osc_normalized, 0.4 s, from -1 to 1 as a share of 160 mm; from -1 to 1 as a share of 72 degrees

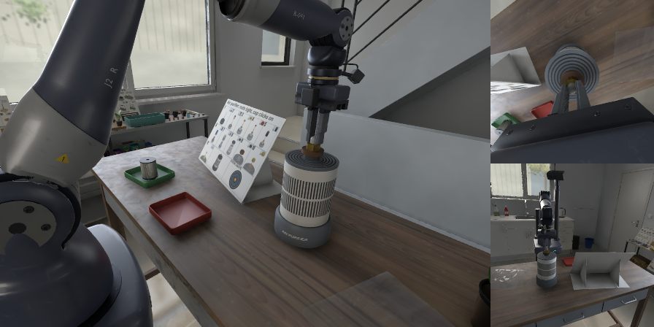R 584 -54 268, -1 -1 -100, -10 -99 1, 16. Base. Camera 104 -372 438, 59 70 -40, 77 -64 3

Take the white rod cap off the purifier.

[-0.001, -0.002, 0.085, 0.000, 0.000, 0.000, 1.00, 0.000, 0.000, 0.000]
